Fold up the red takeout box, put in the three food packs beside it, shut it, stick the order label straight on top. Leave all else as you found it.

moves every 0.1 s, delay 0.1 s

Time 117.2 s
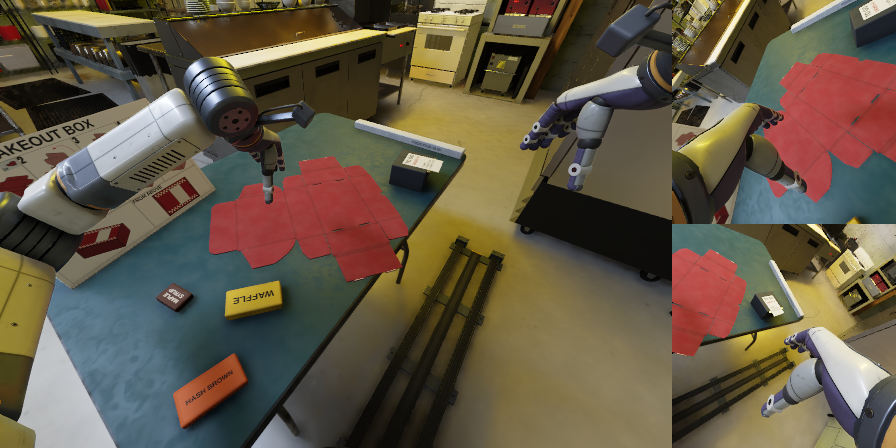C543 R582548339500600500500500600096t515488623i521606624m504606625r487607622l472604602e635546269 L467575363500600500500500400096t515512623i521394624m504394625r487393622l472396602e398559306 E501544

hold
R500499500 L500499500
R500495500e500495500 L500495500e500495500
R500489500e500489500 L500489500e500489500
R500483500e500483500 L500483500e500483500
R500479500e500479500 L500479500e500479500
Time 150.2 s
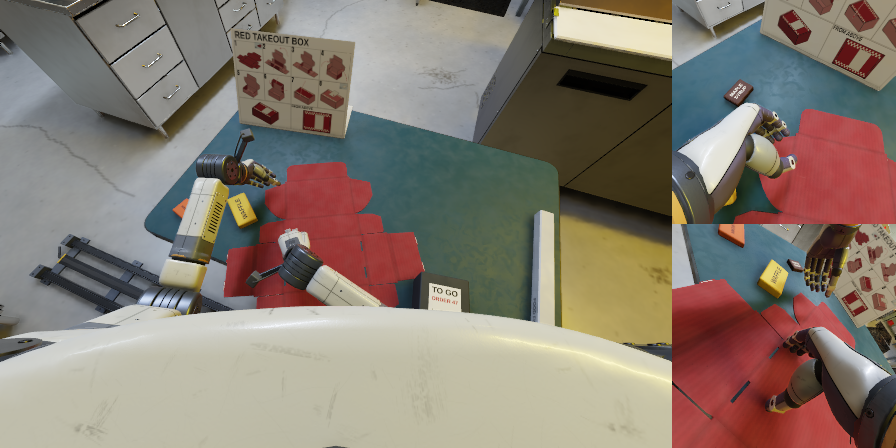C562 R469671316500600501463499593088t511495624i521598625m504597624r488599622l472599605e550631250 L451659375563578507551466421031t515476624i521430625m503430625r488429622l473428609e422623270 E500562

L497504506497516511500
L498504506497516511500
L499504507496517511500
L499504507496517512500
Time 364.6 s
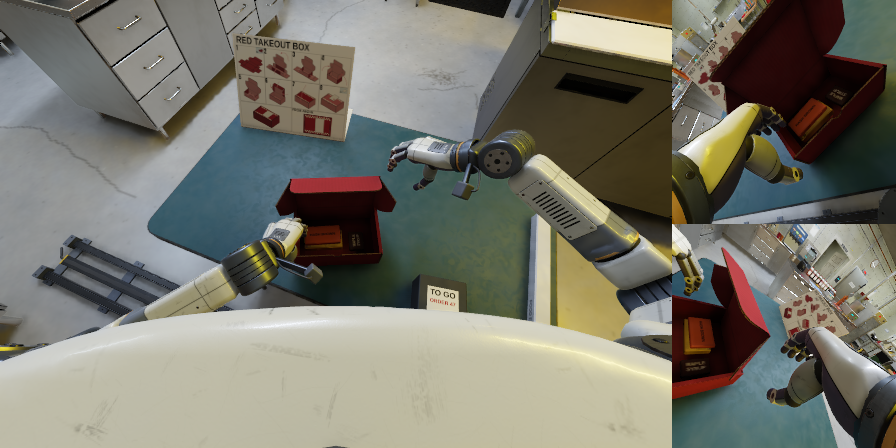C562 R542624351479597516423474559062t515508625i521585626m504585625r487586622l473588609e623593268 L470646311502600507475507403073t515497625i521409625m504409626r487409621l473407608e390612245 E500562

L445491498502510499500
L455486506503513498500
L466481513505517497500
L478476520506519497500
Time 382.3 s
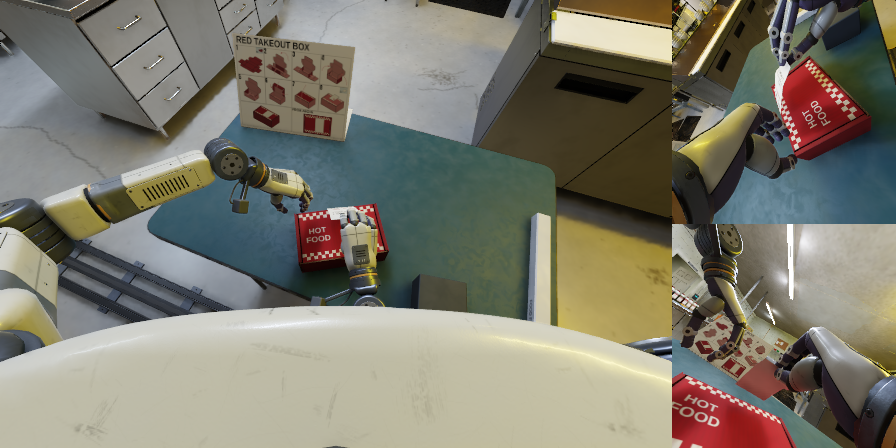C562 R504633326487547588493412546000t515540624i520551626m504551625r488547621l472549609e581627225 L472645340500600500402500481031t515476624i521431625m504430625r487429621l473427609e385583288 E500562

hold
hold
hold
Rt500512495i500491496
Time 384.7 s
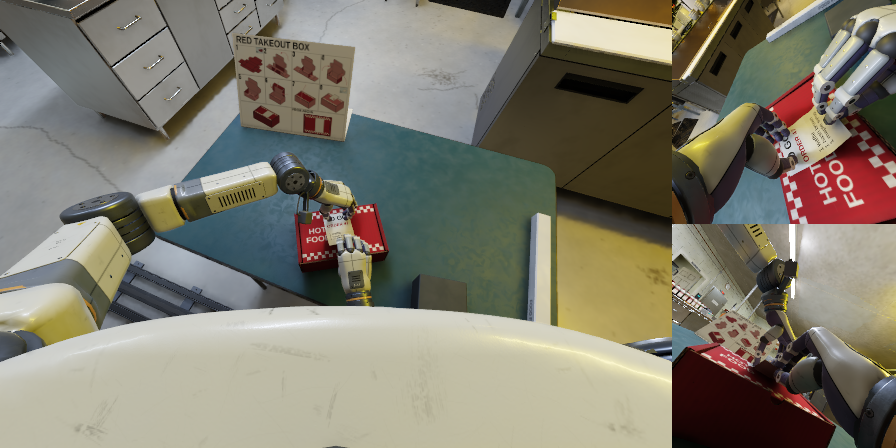C562 R504651318487547587493412546001t516537624i521553625m504554625r487551621l472552609e582627226 L502656340500600500402500481032t515477624i521430625m504431625r487429621l473427609e407594300 E500562

R500498503t499487500m500508500r500509500l501511500 L501490487
R500497502t499492500r500506501l501504499 L504492476m500499500
L503507477
R500499498l500501500 L502518488
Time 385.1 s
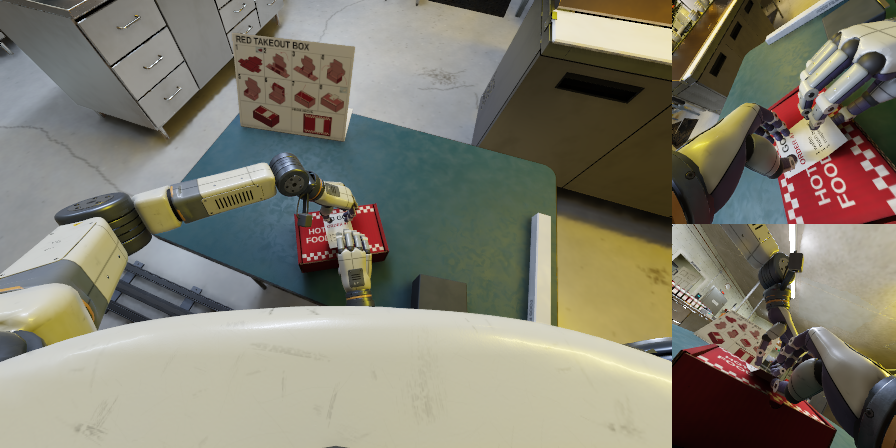C562 R504650319487547587493412546027t515522624i522565625m504565625r487563621l473566609e582627225 L502653336500600500402500481031t515476624i521430625m504430625r487429621l473427609e405593298 E500562

R501501492t500501500r500501500 L501517498
R502500485t500504500
R504500475t500507500 Lt500497500i500501500m500501500
R507497470499499500500t500507500 L498510500t500495500
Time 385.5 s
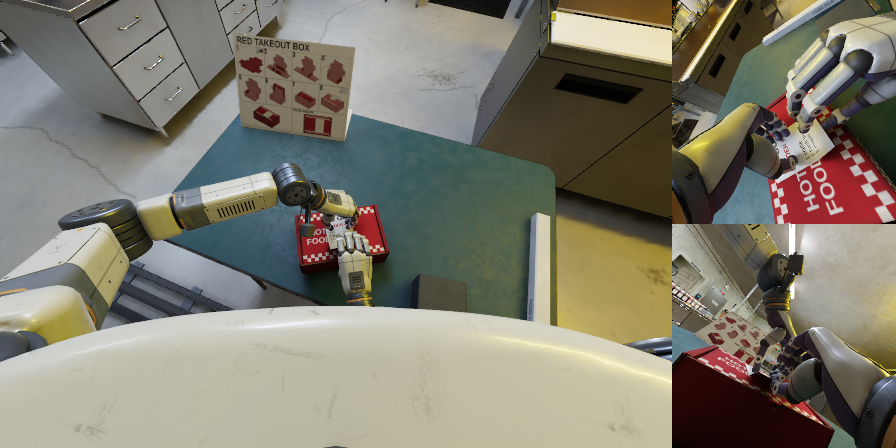C562 R505650315487547587493412546027t515523624i522565625m504565625r487565622l473567609e584626223 L503656334500600500402500481033t516478624i521431625m504430625r487429621l473427609e405595298 E500562

R521490479497497499500
R535482495494495499500 L498509500
R546478508493494498500 L499501500
R548476510492494498500 L500492498e496494502
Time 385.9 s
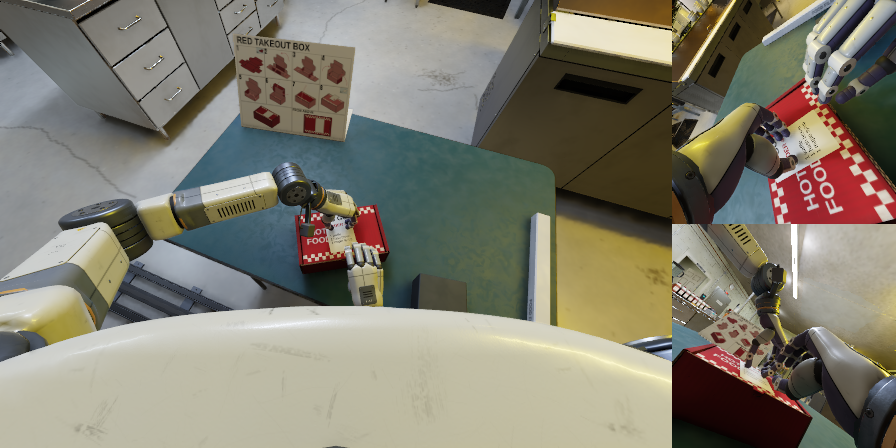C562 R512647309485550585491413549021t515529624i522565625m504565625r487565622l473567609e593621220 L503656334500600500402500481031t515477624i521432625m504430625r487429621l473427609e406595298 E500562

R547476509492494498500 L501490487
R546475507492494499500 L503492477t499502500i500498500m500499500
R545476506493494499500 L502507477
R544476507493494498500 L501516489
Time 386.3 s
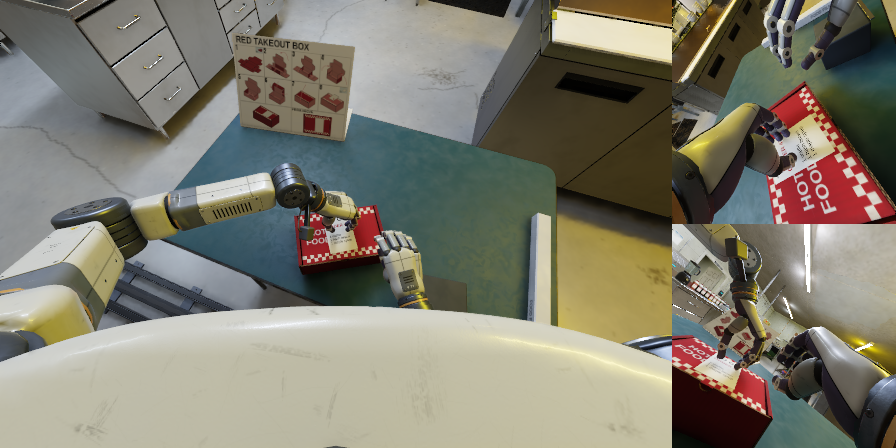C562 R531637311478560577484420558021t515529624i522565625m504565625r487565622l473567609e618603221 L503654327500600500402500481029t515475624i521431625m504430625r487429621l473427609e403595296 E500562

R529485506 L500508499t500501500
R513494503 L501491500
L501489489
R499499500 L503492478
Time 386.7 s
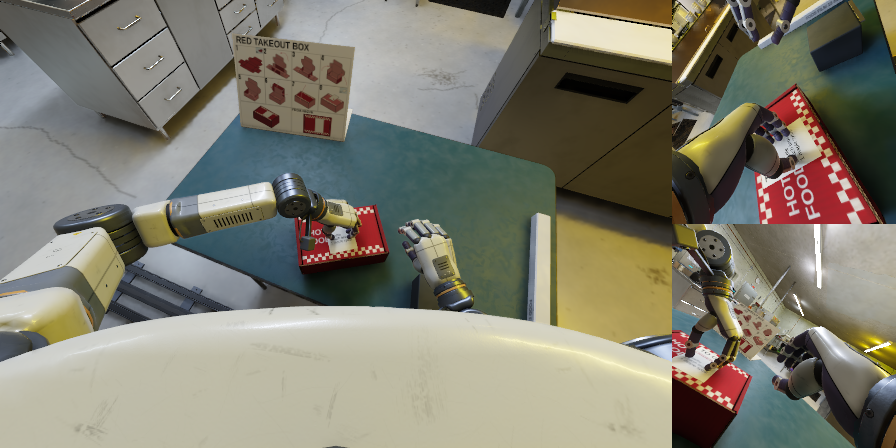C562 R541632313476564573480424561021t515529624i522565625m504565625r487565622l473567609e626594224 L503655325500600500402500481032t515477624i521430625m504430625r487429621l473427609e403596295 E500562

R499500500500500500500 L503507479
R500500500 L502518489
L501517499
L500507501
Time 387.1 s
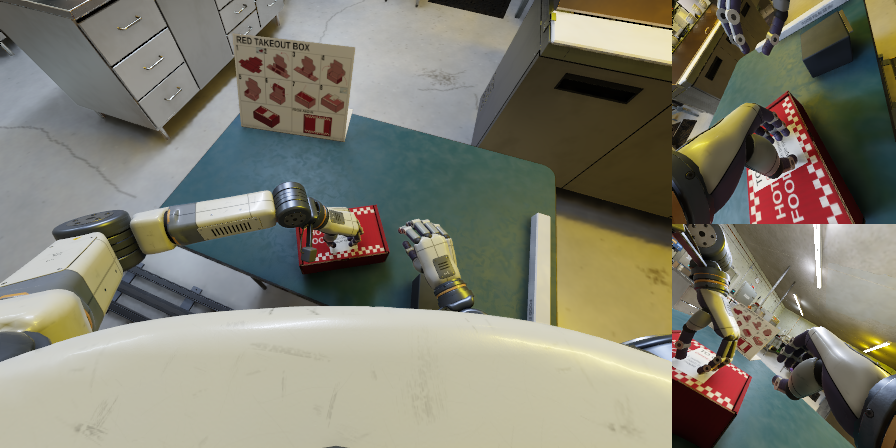C562 R541632313476564573480423561021t515529624i522565625m504565625r487565622l473567609e626594224 L505657320500600500402500481033t515478624i521430625m504430625r487429621l473427609e403598293 E500562

L499499500
L497488500m500500501
L489474500500496499500t500498501
L478464499500491499500t500499500
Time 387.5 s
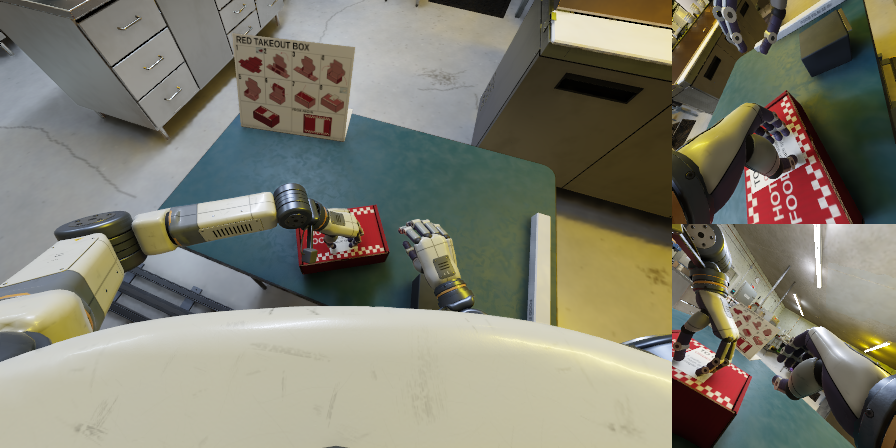C562 R541632313476564573480424561021t515529624i522565625m504565625r487565622l473567609e626594224 L504654319500600500402500481032t515477624i521430625m504430625r487429621l473427609e401597293 E500562

L466468497500488500500
L458477497500488500500
L454485499500488500500t500501500
L452488500500488500500e461476473
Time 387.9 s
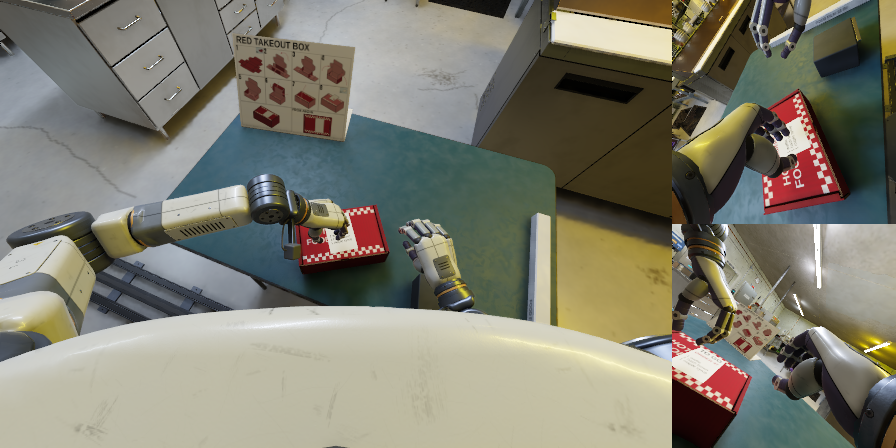C562 R541632313476564573480423561021t515529624i522565625m504565625r487565622l473567609e626594224 L491643319500600500406501467031t515476624i521430625m504430626r487429621l473427609e388590285 E500562

L452489500500489500500
L454490499500489501500
L470493499
L487497499499497500500
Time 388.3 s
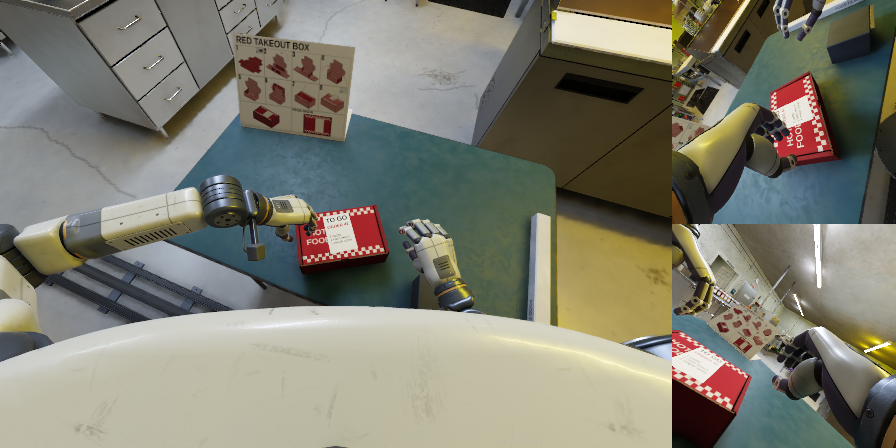C562 R541632313476564573480423561021t515529624i522565625m504565625r487565622l473567609e626594224 L475639319500600501411501455031t515476624i521430625m504430626r487429621l473427609e377583277 E500562

hold
hold
hold
hold
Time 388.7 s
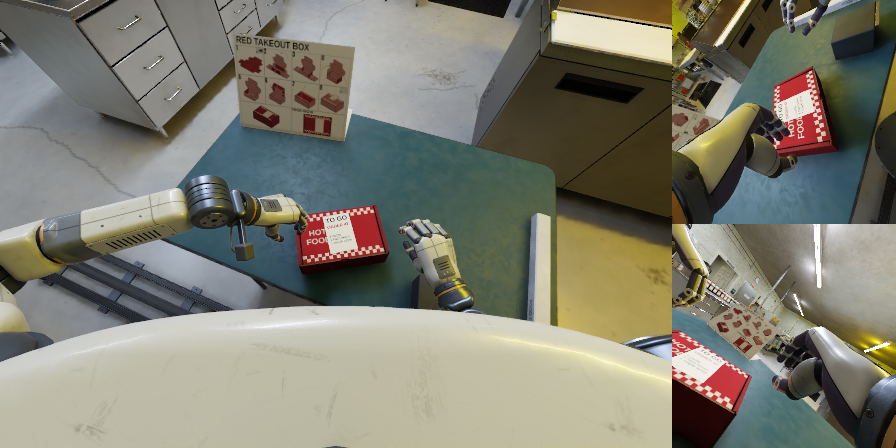C562 R541632313476564573480423561021t515529624i522565625m504565625r487565622l473567609e626594224 L472639318500600500412500452031t515476624i521430625m504430626r487429621l473427609e375581274 E500562

hold
hold
hold
hold
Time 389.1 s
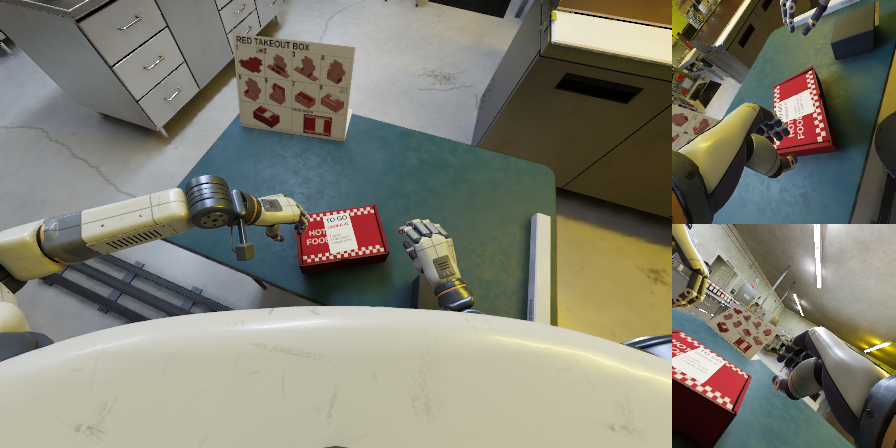C562 R541632313476564573480423561021t515529624i522565625m504565625r487565622l473567609e626594224 L472639318500600500412500452031t515476624i521430625m504430626r487429621l473427609e375581275 E500562

hold
hold
hold
hold
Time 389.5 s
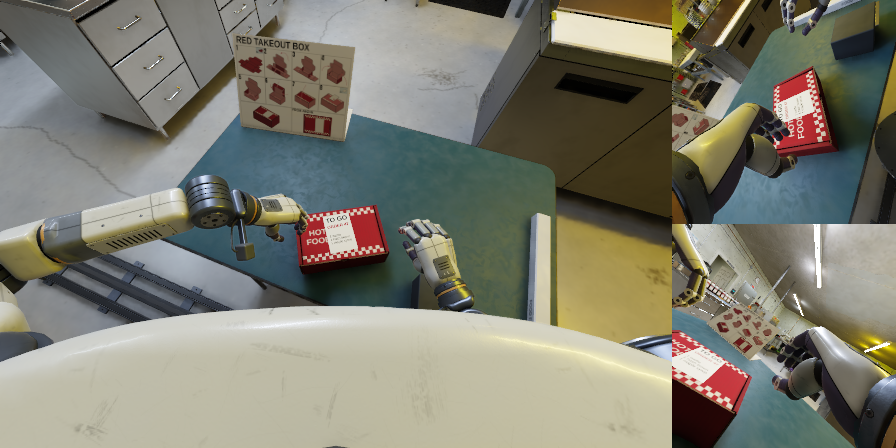C562 R541632313476564573480423561021t515529624i522565625m504565625r487565622l473567609e626594224 L472639318500600500412500452031t515476624i521430625m504430626r487429621l473427609e375581275 E500562

hold
hold
hold
hold
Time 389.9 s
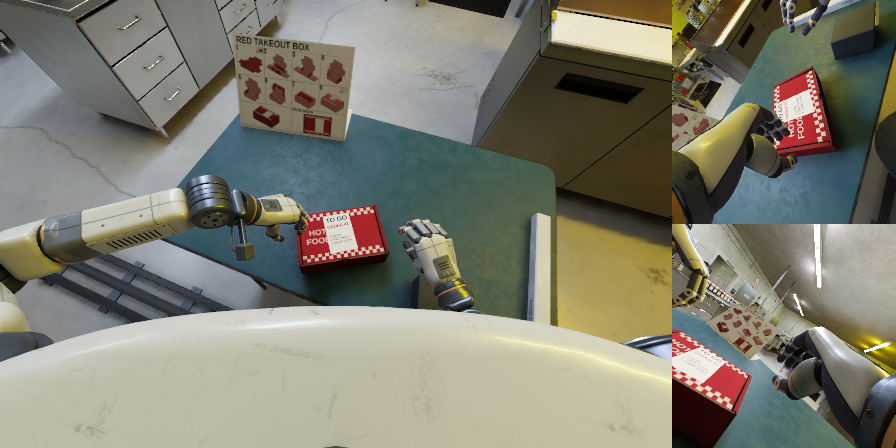C562 R541632313476564573480423561021t515529624i522565625m504565625r487565622l473567609e626594224 L472639318500600500412500452031t515476624i521430625m504430626r487429621l473427609e375581275 E500562

done
